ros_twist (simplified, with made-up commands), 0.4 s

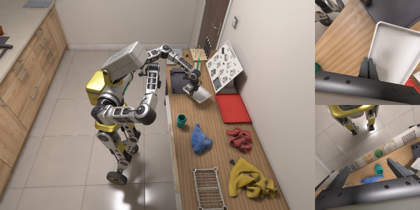R 278 25 333, 0 0 -100, 0 100 0, 110. L 513 335 89, 0 0 -100, 61 79 1, 2. Base. Camera 496 -815 1238, -14 64 -76, 97 25 3

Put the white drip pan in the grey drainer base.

right_twist: {linear: {x: 0.000, y: 0.000, z: 0.000}, angular: {x: 0.00, y: 0.00, z: 0.00}}
right_gripper: {position: 0.110}
left_twist: {linear: {x: -0.046, y: 0.074, z: 0.014}, angular: {x: 0.00, y: 0.00, z: 1.29}}
left_gripper: {position: 0.000}
cmd_vel: {linear: {x: 0.000, y: 0.000}, angular: {z: 0.000}}
